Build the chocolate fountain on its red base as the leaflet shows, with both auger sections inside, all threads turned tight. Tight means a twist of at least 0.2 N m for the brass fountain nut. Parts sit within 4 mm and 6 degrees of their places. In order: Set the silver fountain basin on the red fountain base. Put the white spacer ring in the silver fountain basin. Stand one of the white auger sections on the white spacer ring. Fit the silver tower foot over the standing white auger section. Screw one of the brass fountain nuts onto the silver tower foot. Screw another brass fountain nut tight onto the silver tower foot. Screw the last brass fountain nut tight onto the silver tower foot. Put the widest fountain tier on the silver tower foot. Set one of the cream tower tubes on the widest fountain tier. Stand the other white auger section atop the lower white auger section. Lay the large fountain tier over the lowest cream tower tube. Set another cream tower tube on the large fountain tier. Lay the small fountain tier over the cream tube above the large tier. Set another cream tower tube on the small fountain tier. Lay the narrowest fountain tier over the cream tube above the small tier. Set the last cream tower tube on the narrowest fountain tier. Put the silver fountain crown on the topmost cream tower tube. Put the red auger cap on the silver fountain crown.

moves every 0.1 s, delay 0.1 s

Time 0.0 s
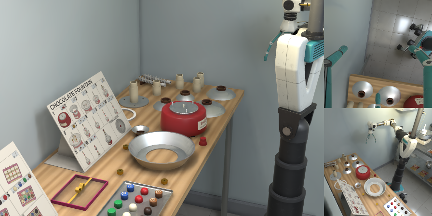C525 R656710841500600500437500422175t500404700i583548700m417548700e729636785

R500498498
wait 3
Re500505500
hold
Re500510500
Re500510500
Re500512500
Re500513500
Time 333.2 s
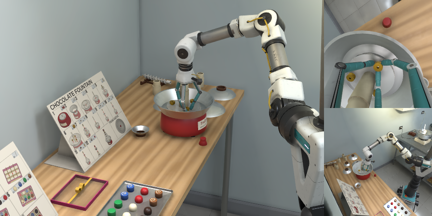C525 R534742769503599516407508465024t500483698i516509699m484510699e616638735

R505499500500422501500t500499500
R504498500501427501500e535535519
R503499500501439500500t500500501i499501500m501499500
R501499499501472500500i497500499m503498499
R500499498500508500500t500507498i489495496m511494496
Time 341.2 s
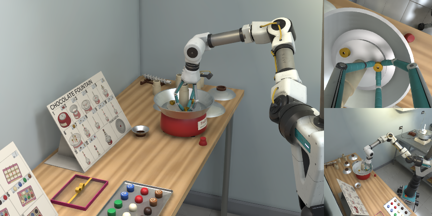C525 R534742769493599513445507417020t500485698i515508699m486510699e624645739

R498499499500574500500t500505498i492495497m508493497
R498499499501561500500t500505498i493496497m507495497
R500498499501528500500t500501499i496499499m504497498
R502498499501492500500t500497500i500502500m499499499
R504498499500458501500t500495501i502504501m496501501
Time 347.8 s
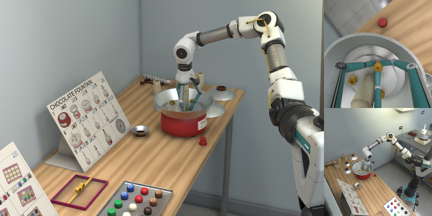C525 R534742769506599514401508490020t500484698i514507699m485508699e612639735

R502498501498481501500t500502500i497500499m502498499
R503498501497462501500t500499500i501500500m499500500
R504499501497444501500t500499500i501501500m499501500
R504499500498433500500t500498500i501500500m498502500e529528518
R503499500498430499500t500498500i501500500m498502500
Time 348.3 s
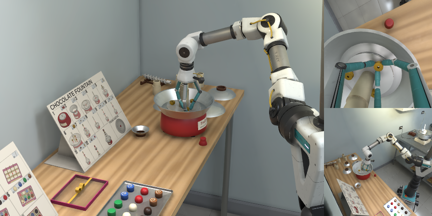C525 R534742769501599513408506461023t500483698i516509699m484508699e617641737

R503499501497433499500t500500501m502500500
R502499500497451499500t500502501i500501500m503499501
R501499499498471499500
Rt500501500i498499500m502499500
Rt500506498i489494497m510495496
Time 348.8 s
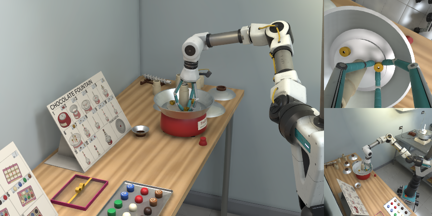C525 R534742769494600507461504408024t500484699i517510699m484509700e624650742

Rt500513495i481489493m518490492
R502498499500500500500t500508497i488493496m513494495
R501498498500505500500
R501497498500510500500i488493495m513495495
R501497498500514500500t500508497i488492495m514495495
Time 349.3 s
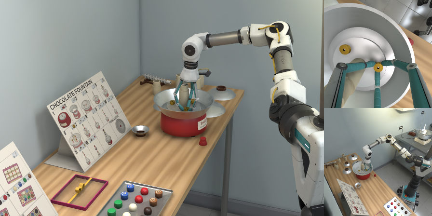C525 R534742769495600507463504407019t500486698i514508699m484507699e624650742

R501497498500516500500i487493495m514494495
R501497498500517500500t500511496i484492494m516492494
R501497498500518500500t500513495i481491492m519490492
R501497498500518500500t500516495i478489491m522488491
R501497498500518501500t500517494i476488490m523488490
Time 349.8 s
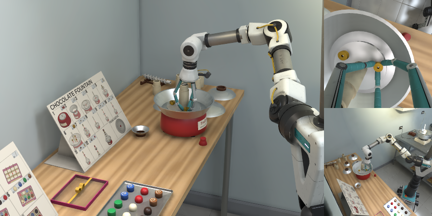C525 R534742769496600507445504416019t500486698i514507699m485507699e622648741

R501497498500518501500m523488490
R501497498500518501500t500513495i480490491m519490492
R500497498500517500500t500510497i484492494m515492494
R500497498501517500500i483492494m516492494e492502501
R500497499501517500500
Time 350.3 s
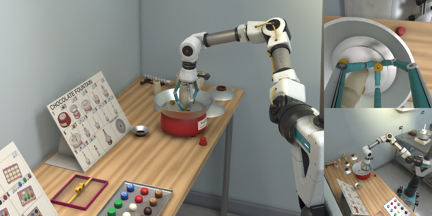C525 R534742769498600508427504432018t500486698i514507698m485507699e621646740

R501497499500518500500m515493494
R501497499500518500500i484493494
R501498499500517500500m514493495
R501497499500512500500
hold
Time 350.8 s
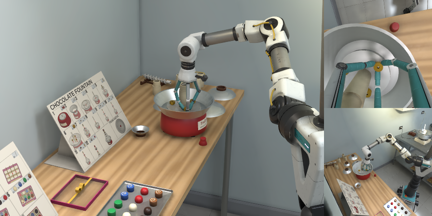C525 R534742769500600508413504450019t500485698i514507699m486507699e618645739

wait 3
Rt500509497i484494494m513493495
hold
R500497499
hold
R500496499
Rt500511496i482493493m514492494
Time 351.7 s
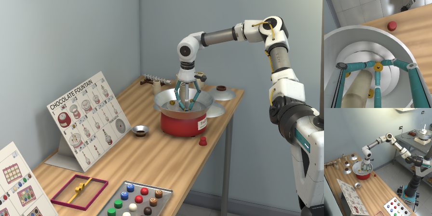C525 R534742769501600508411504455019t500485698i515508699m486507699e618644739

Rt500513496i479491492m517490493
Rt500515495i477490491m519489492
Rt500516494i476489489m520488491
Ri476489490m520489492
Rt500508498i488495496m510494497
Rt500500501i500500501m500501500
Rt500499500i501501500m499501500
Rt500499500i501501500m499501500
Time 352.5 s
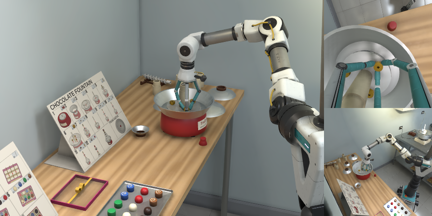C525 R534742769501600508411504455020t500484699i515508699m485507699e617644739

Rt500499499i501501499m498501500
Rt500498500i502501500m498501500
Rt500497500i502501500m497502500
Rt500498500i502501500
Rt500497500i502501500m498502500
Ri501501500
Rt500498500i501501500m499502500
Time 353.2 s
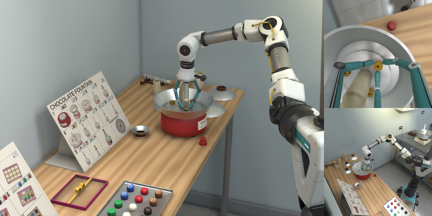C525 R534742769501600508411504455030t500479699i519510699m481510699e617644739

hold
Rt500499500i501501500
Rt500499501
hold
hold
hold
R501499499
R501500499
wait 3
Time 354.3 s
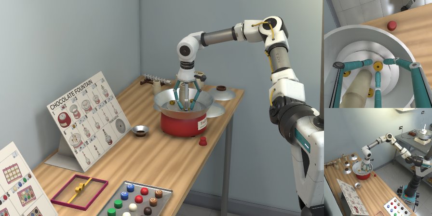C525 R534742769501600508411504455034t500477700i521511699m480511699e617645739

hold
R502498498502488501500t500503499i497499499m502499499
R503498498504475501500t500507498i492496498m508496498
R504498498504462501500t500501500i499500501m500500501
R504498499503455500500t500498501i502501501
R503499500500452500500t500496501i504502501
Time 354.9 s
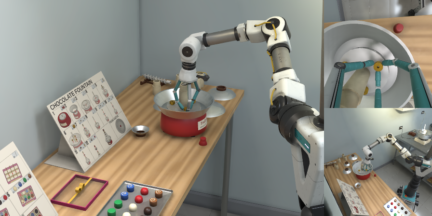C525 R534742769497599511425505434027t500480699i517510699m483510699e620645739

R502499501498454499500t500502500i498499500m502499500
R501499500497467499500t500505500i496498500m505497500
R501499500498481499500
R501499499499492499500t500501500i499499500m501499500
Rt500505498i493496498m507496497
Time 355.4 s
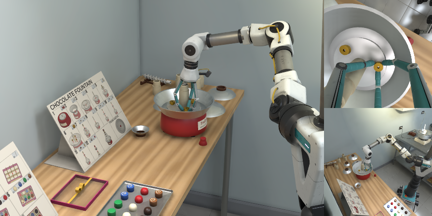C525 R534742769494600507463504407023t500483699i516510699m485509700e624650742

Rt500510496i486491495m515492494
Rt500513495i482489493m519490492
Rt500510497i486491494m516492494
Ri485491494
R501498498500505500500m516492494
R501498498500510500500m517492494
R501498498500515500500
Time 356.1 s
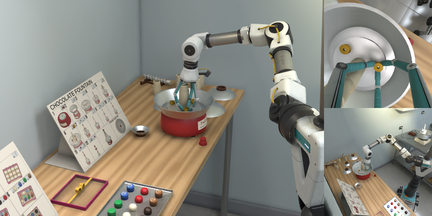C525 R534742769495600506463504407019t500485698i514508699m486507699e624650742

R501498498500517500500m516492494
R501498498500517500500t500511497i484492494m517492494
R501498498500517500500t500513496i481491493m519491493e494501501
R501497498500517500500t500514495i479489491m521489491
R501498498500518501500t500515495
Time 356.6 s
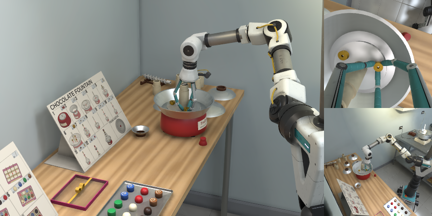C525 R534742769496600507445504416019t500485698i514508699m486507699e622648741

R501498498500518500500t500514495
R500497498500518500500t500511496i483491493m518492493
R500497499500517500500t500508497i486493495m514494495
R500497499500517500500t500511497i484492494m517492494
R501498499501517501500t500510497i485493495m515493495
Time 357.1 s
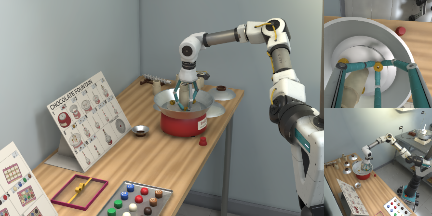C525 R534742769498600508427504432019t500485698i514508699m486507699e620647740

R501498499501518501500i484492494m516493494
R501498499500518500500i484493494
R500498499500517500500m514493495
R500498499500513500500
hold
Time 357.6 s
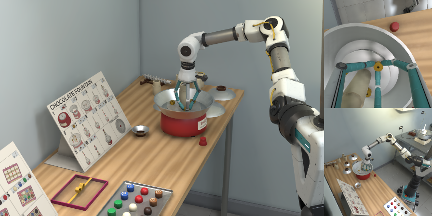C525 R534742769500600508413504450019t500485698i515508699m487507699e618644739

hold
Rt500512496i481492493m517492493
Rt500514495i479491491m519490492
Rt500515495i478490491m520490492
Rt500511496i483492493m515492494
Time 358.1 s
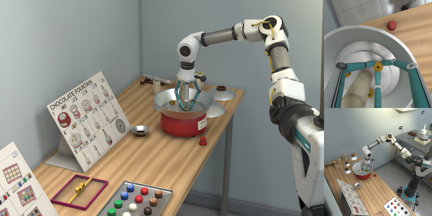C525 R534742769501600509410504456018t500485698i514508699m487507699e617644739

Rt500504499i494497498m505498498
Rt500499500i501500500m500501500
Rt500499500i501501500m499501500
Rt500498500i501501500m498501500
Rt500498500i501502500m498501500
Rt500497500i503502500m497502500
hold
Rt500498500i502501500m497502500
